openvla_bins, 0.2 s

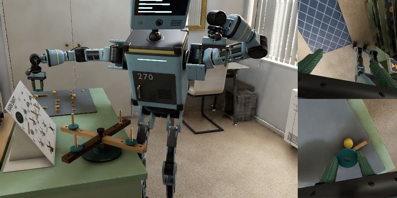R -760 -67 2015, -2 95 32, -100 -5 6, 43. L 307 -175 1416, -2 95 31, -96 -11 27, 110. Base. Camera 643, 1 -95 -31

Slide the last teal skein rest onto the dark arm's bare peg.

155 131 103 128 128 128 77 128 128 128 128 128 128 255 128 128 128
